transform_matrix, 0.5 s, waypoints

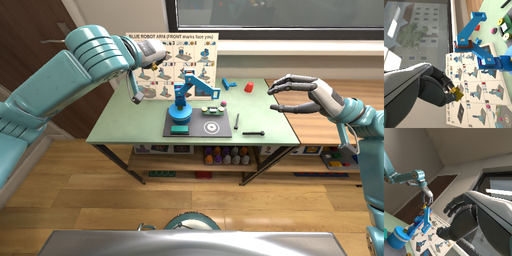R 457 -234 1031, 44 75 -50, 25 43 87, 38, tips 15 20 124, 24 73 125, 7 73 125. L 595 133 1063, 70 32 -64, -60 75 -28, 8, tips 16 -36 125, 24 -60 125, 6 -59 126. Base. Camera 173 -1 1273, 60 0 -80, 1 -100 0
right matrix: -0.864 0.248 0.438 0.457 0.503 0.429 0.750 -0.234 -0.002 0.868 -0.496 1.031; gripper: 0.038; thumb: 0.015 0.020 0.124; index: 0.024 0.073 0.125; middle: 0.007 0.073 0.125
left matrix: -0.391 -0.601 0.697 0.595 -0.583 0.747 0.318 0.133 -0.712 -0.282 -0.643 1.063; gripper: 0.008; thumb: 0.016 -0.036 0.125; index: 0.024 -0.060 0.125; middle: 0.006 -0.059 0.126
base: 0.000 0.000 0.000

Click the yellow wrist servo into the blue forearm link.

right matrix: -0.864 0.249 0.437 0.458 0.503 0.430 0.749 -0.232 -0.001 0.868 -0.497 1.030; index: 0.023 0.073 0.125
left matrix: -0.393 -0.602 0.695 0.597 -0.584 0.747 0.317 0.134 -0.710 -0.282 -0.645 1.061; gripper: 0.000; thumb: 0.018 -0.057 0.117; index: 0.022 -0.050 0.122; middle: 0.005 -0.047 0.120
base: -0.022 -0.018 -0.001
